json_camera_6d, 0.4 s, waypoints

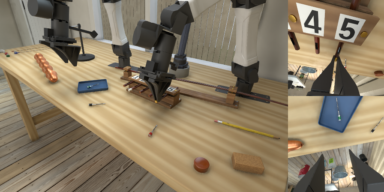R -286 -134 709, -15 94 30, 76 30 -58, 60. L 47 7 604, -24 95 20, 77 32 -56, 7. Camera 1152, 0 -88 -48
{"right": {"position": [-0.286, -0.134, 0.709], "rotation": [0.633, -0.141, 0.761, 0.760, 0.302, -0.576], "gripper": 0.060}, "left": {"position": [0.047, 0.007, 0.604], "rotation": [0.596, -0.020, 0.803, 0.765, 0.317, -0.560], "gripper": 0.007}}

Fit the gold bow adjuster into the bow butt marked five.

{"right": {"position": [-0.286, -0.134, 0.709], "rotation": [0.634, -0.141, 0.761, 0.759, 0.302, -0.576], "gripper": 0.060}, "left": {"position": [0.047, 0.007, 0.603], "rotation": [0.594, -0.016, 0.804, 0.765, 0.318, -0.559], "gripper": 0.022}}
